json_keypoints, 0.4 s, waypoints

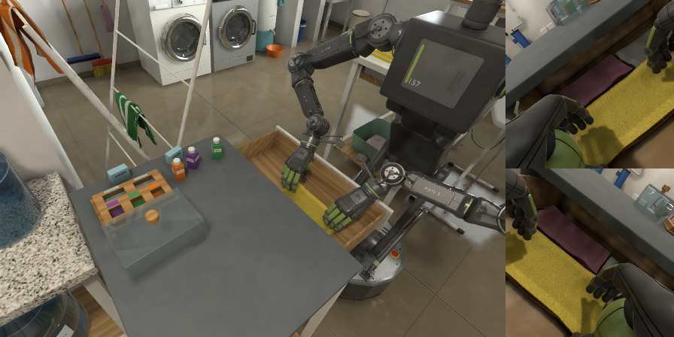R 388 -162 758, 8 15 -99, 98 17 10, 58, tips 15 10 124, 21 83 125, 4 83 126, -12 84 121, -28 86 110. L 391 11 757, 9 -15 -98, -98 17 -12, 59, tips 15 -10 124, 21 -84 125, 4 -84 126, -13 -83 122, -28 -86 109. Base. Camera 982 241 1495, -48 -53 -70, -78 62 6
{"right": {"points": [378.1, -179.4, 875.8, 349.2, -168.4, 753.5, 425.8, -154.7, 761.7], "thumb": [15.0, 10.1, 123.9], "index": [20.7, 83.5, 125.0], "middle": [3.9, 83.2, 125.7], "ring": [-12.2, 83.7, 121.4], "little": [-27.6, 85.9, 109.5]}, "left": {"points": [380.0, 28.8, 875.4, 352.8, 17.4, 752.6, 429.8, 4.4, 761.9], "thumb": [15.0, -10.0, 124.2], "index": [20.8, -83.7, 125.4], "middle": [3.9, -83.5, 125.6], "ring": [-12.6, -83.4, 121.9], "little": [-27.7, -86.3, 109.0]}, "base": [0.0, 0.0, 0.000]}

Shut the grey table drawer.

{"right": {"points": [377.6, -179.1, 882.0, 341.6, -168.1, 761.5, 418.8, -154.5, 765.2], "thumb": [15.1, 10.2, 123.9], "index": [21.1, 83.8, 124.6], "ring": [-12.0, 84.3, 121.8], "little": [-27.4, 86.4, 109.2]}, "left": {"points": [380.5, 28.3, 881.6, 345.3, 17.4, 760.8, 422.8, 4.4, 765.1], "thumb": [15.1, -10.1, 124.2], "index": [20.4, -84.5, 125.6], "middle": [3.8, -83.7, 125.7], "ring": [-12.6, -83.5, 121.8], "little": [-27.6, -86.4, 108.9]}, "base": [0.2, 0.0, 0.000]}
